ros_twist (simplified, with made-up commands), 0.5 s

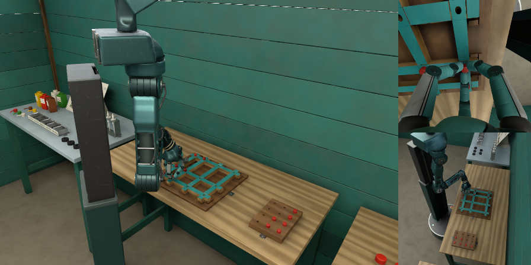R 221 162 51, 0 0 -100, -99 14 0, 10, tips 0 -12 152, 12 7 152, -12 7 152. Base. Camera -144 -969 836, 36 83 -43, 92 -39 2

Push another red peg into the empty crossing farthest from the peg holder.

twist: {linear: {x: 0.000, y: 0.000, z: -0.007}, angular: {x: 0.00, y: 0.00, z: 0.03}}
gripper: {position: 0.000}
thumb: {thumb_x: 0.000, thumb_y: -0.015, thumb_z: 0.009}
index: {index_x: 0.018, index_y: 0.011, index_z: 0.014}
middle: {middle_x: -0.018, middle_y: 0.009, middle_z: 0.012}
cmd_vel: {linear: {x: 0.000, y: 0.000}, angular: {z: 0.000}}
